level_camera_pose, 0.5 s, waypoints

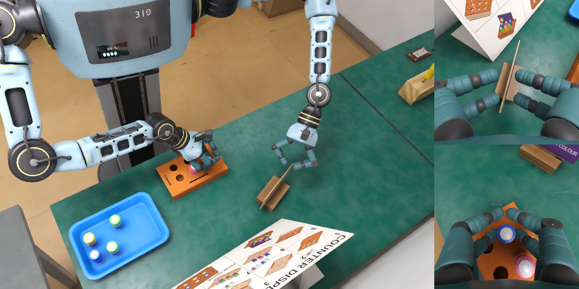R 65 913 527, 68 73 3, 3 0 -100, 2, tips 19 -11 128, 19 7 126, -19 19 130, -19 -20 131. L 275 845 464, -29 67 -69, -92 0 39, 18, tips 18 17 109, 19 -17 109, -19 -17 109, -19 17 109. Base. Camera 974, 7 84 53, 100 -9 0
R516728382568573503503500400002t500500500i500500500m500500500r500500500 L569711366471567431408500539018t500500500i500500500m500500500r500500500 B500500500

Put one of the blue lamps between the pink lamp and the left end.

R516729382568573503503500400009t500496501i500506502m500493497r500508497 Lm500499501
